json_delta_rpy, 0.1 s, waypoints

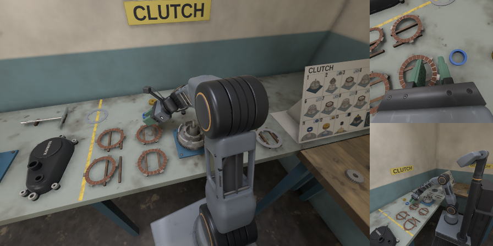R 519 89 53, 32 72 -61, 92 -40 0, 30. Base. Head -23 46. Camera 14 135 521, 64 -28 -72, -39 -92 0

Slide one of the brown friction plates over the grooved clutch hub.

{"arm": {"position": {"x": 2.0, "y": -0.8, "z": -13.7}, "rotation": {"roll": 0.0, "pitch": 0.0, "yaw": -1.0}}, "head": {"pan": 0.3, "tilt": 0.0}}
